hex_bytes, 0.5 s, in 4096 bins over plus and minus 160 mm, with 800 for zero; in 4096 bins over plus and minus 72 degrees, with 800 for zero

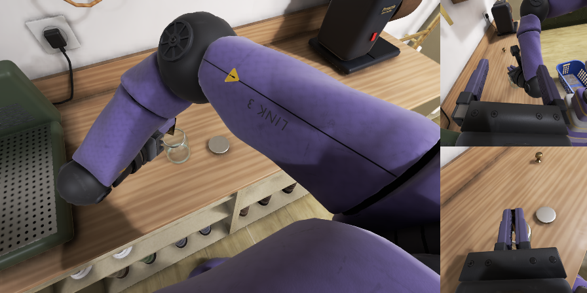R -104 322 268, 42 31 85, 90 0 -45, 5. L -250 125 113, 84 7 54, 48 34 -81, 68. Camera 460, 0 84 54, 100 0 0

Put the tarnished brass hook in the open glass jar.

6617F8889800800800FFF8018027F9800800800000
